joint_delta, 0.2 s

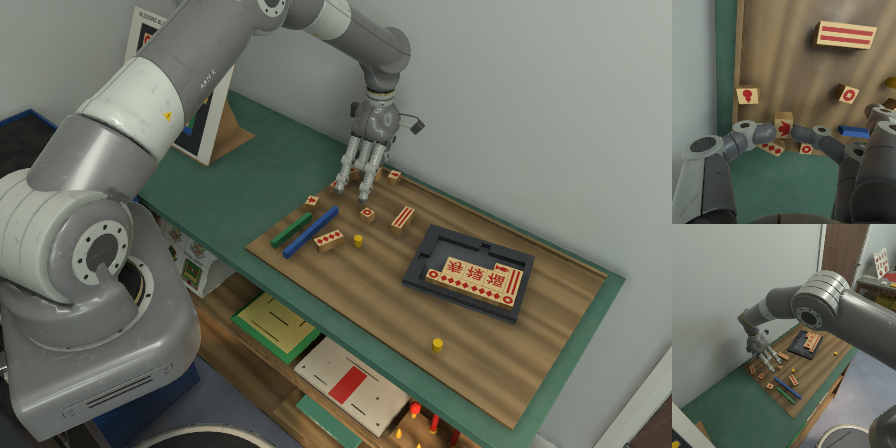R joints -35 65 -15 63 -2 66 151, 672 315 72, -4 -2 -100, -86 -50 5, 16, tips 0 -21 158, 30 109 168, 0 18 160, -30 110 169. Torso joints 838. Camera 124 -485 805, 36 64 -68, 87 -49 0

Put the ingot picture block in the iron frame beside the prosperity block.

R528483524524464487361485t500502499i500500500m500497499r500506495
